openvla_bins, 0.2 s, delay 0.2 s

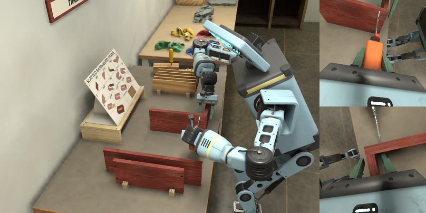R 252 53 1736, -7 99 15, -97 -10 21, 49. L 174 149 1537, 19 12 98, 97 10 -20, 42. Base. Camera 1117, -3 -84 -55

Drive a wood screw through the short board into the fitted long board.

128 129 129 128 128 128 28 129 134 132 128 128 128 73 128 128 128
